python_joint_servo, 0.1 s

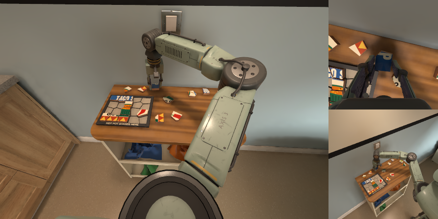R joints 33 108 -90 88 104 -85 39, 794 126 913, 11 4 -99, 27 -96 0, 43. Torso joints 614. Base. Camera 234 9 1342, 66 8 -75, 12 -99 0
arm.servo_j([0.581, 1.888, -1.578, 1.537, 1.816, -1.479, 0.682])
arm.gripper.move(0.043)
torso.move(0.614)
base.move(0.000, 0.000, 0.000)

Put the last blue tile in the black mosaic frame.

arm.servo_j([0.602, 1.863, -1.533, 1.587, 1.826, -1.488, 0.352])
arm.gripper.move(0.039)
